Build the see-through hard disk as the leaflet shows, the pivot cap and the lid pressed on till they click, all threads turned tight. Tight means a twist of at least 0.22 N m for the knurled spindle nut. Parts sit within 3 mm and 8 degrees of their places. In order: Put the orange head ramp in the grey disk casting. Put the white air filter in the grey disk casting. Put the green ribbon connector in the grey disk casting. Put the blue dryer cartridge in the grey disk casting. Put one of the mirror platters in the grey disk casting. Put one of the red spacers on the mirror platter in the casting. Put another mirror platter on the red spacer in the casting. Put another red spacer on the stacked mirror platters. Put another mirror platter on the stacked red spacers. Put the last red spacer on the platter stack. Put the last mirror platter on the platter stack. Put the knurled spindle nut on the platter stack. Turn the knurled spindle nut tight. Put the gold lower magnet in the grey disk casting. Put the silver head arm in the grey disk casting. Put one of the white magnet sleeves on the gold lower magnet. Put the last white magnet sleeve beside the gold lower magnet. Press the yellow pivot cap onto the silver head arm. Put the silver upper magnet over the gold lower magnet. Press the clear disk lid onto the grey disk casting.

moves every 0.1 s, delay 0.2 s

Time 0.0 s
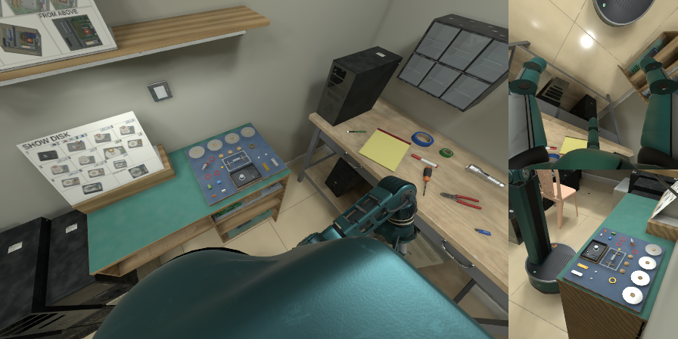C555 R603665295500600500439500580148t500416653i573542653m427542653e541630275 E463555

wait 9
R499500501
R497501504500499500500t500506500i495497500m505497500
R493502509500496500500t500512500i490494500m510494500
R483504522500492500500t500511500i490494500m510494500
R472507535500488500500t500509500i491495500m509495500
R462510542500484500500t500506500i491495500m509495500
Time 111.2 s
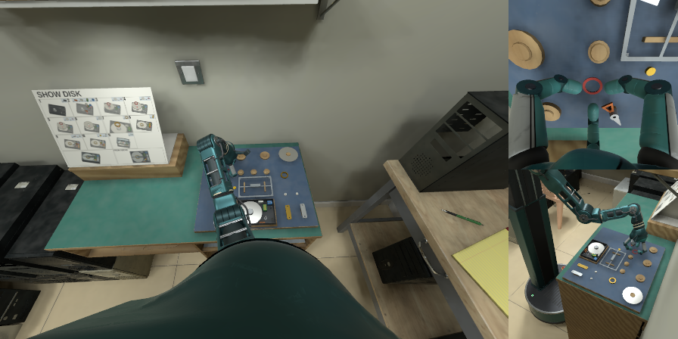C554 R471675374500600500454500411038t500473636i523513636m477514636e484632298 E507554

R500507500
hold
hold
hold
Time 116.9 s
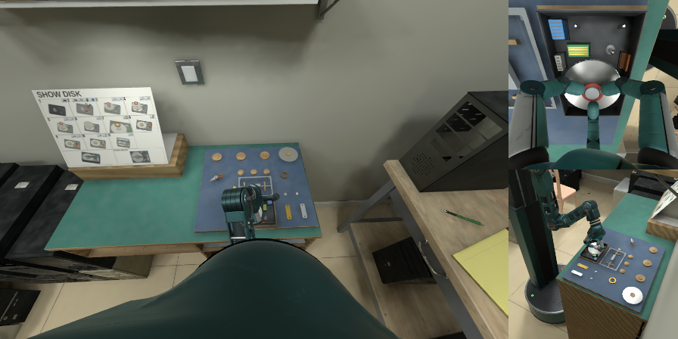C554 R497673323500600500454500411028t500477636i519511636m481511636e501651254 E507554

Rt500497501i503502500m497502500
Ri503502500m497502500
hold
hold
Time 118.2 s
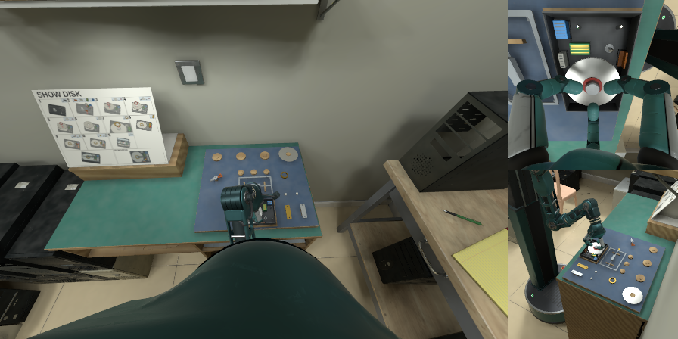C554 R497670323500600500454500411036t500474637i523513636m477513636e500651255 E507554

R500498500t500498500i502501500m498501500
R500495500t500493501i507504502m493504502
R502490503t500490507i511507510m489506510
R505487508t500484515i513508515m487508515
R512489520t500482514i513507512m487507512
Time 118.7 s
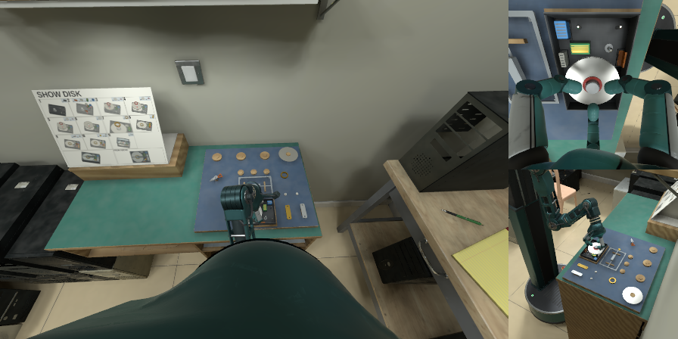C554 R497669323500600500454500411044t500469637i526515638m474515637e500651257 E507554

R519493532t500482508i515509507m485509507
R524496541t500484502i514508502m486508502
R527499546
R529500548
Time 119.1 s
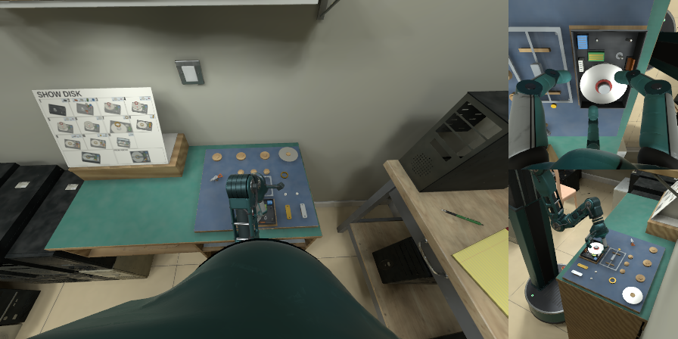C554 R503665333500600500454500411085t500448653i544525652m456525652e501648269 E507554

R529500547
R529499547
R528499548
R528500548
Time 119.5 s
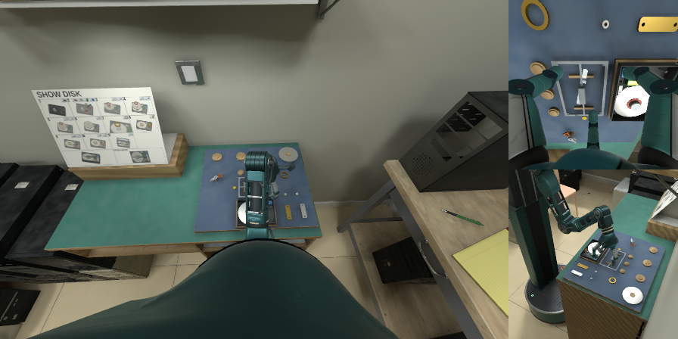C554 R515664353500600499454499411102t500440652i551529652m449529652e505642285 E507554

R528500548
R528500548
R528500547
R526500544
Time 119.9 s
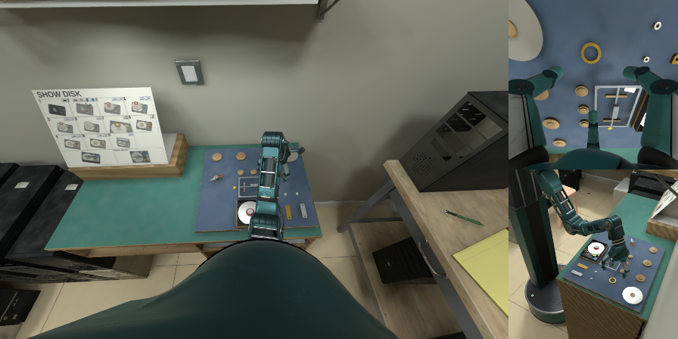C554 R527664374500600499454499411102t500440652i551530652m449530652e511631301 E507554

R524500541
R520502535
R516504529
R511504522
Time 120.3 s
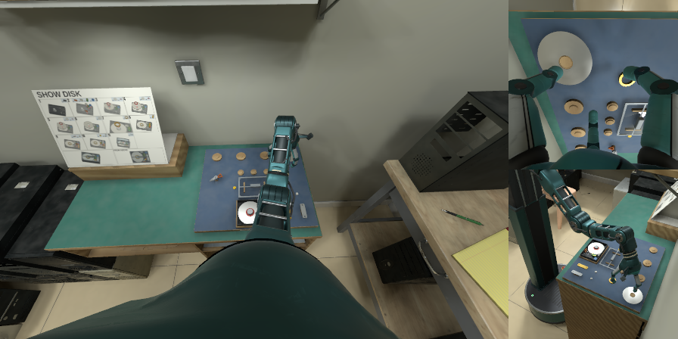C554 R538664392500600499454499411102t500440652i551530652m449530652e517615314 E507554

R507503515
R503503508
R501502503
hold
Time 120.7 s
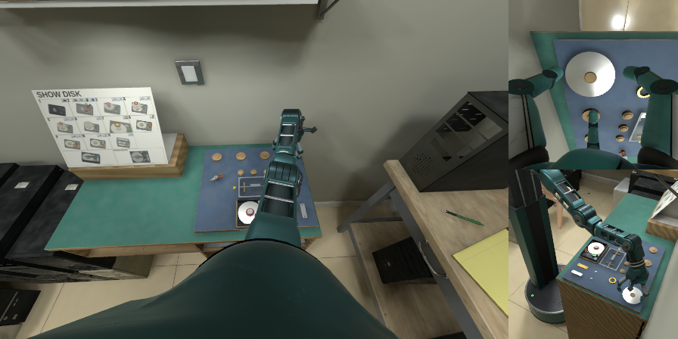C554 R542666400500600499454499411102t500440652i551530652m449530652e519605320 E507554

R500500501
hold
hold
hold
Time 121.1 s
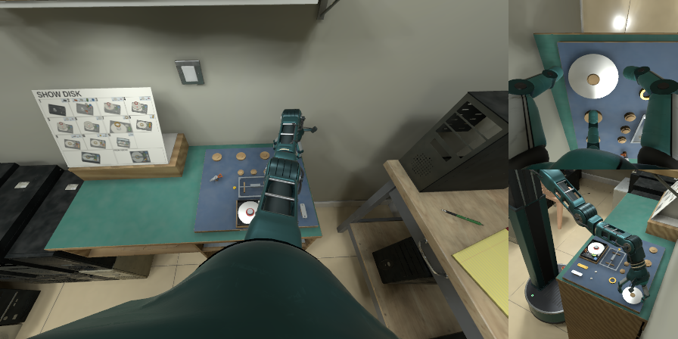C554 R542666401500600500454500411102t500440652i551530652m449530652e520604321 E507554

R500503499
R501506499
R501511499
R501513500
R501514500
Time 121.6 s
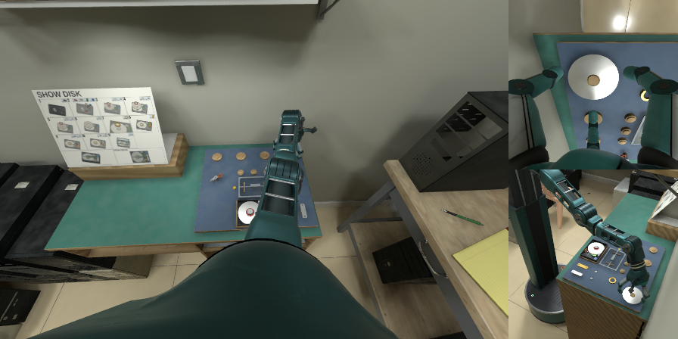C554 R543668400500600500454500411102t500440652i551530652m449530652e520604321 E507554

R501512501
R500508500
R500504500
hold
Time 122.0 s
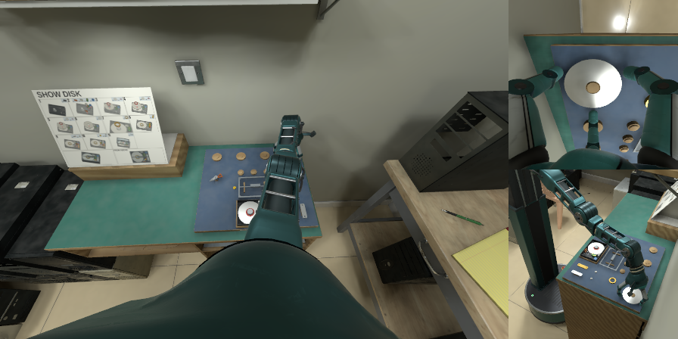C554 R543673400500600500454500411102t500440652i551530652m449530652e520602322 E507554

hold
Rm499500501
hold
Rt500504500i497498501m503498501
Rt500505500i495497500m504497500
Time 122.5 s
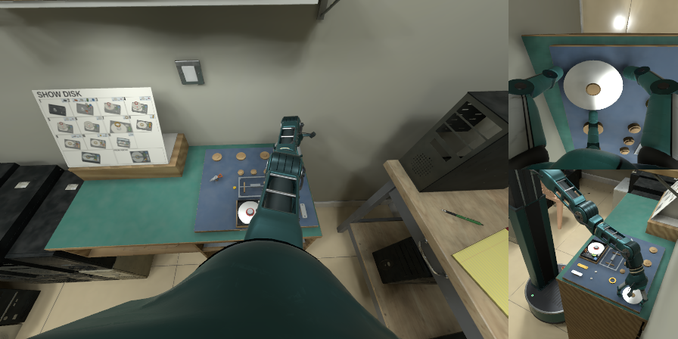C554 R543674400500600500454500411102t500440652i551530652m449530652e520601322 E507554

hold
Rt500503500
Ri495497500m505497500
hold
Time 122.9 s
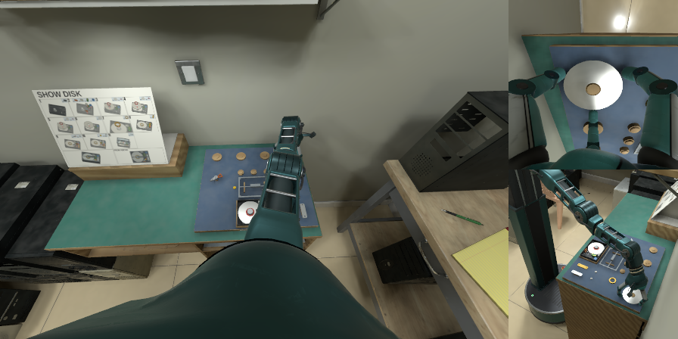C554 R543674400500600500454500411095t500445652i548528652m450529652e520601322 E507554

Rt500504500
Ri500500501m505497500
Rt500502500i496498500m504498500
hold
R500501500m502499500
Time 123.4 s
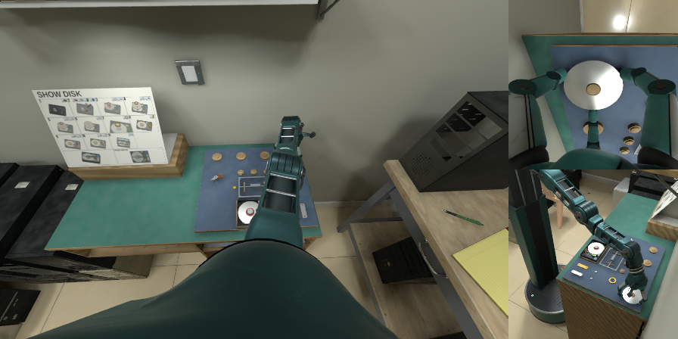C554 R543674400500600500454500411091t500447652i547527652m453527652e520601322 E507554

R500499500
R500496500
R498488498
R496481494
R491482485
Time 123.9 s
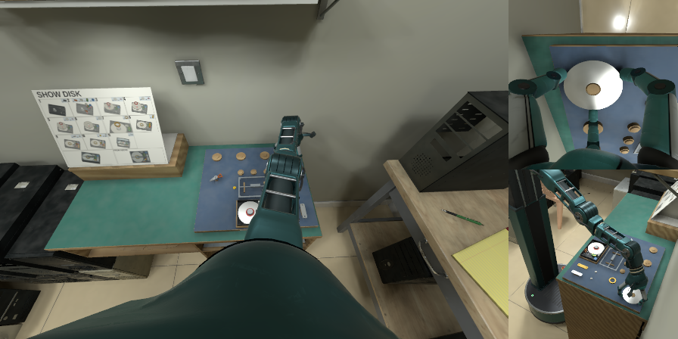C554 R543673400500600500454500411091t500446652i546527652m453527652e520604320 E507554

R486486476
R480492466
R474496459
R471499453
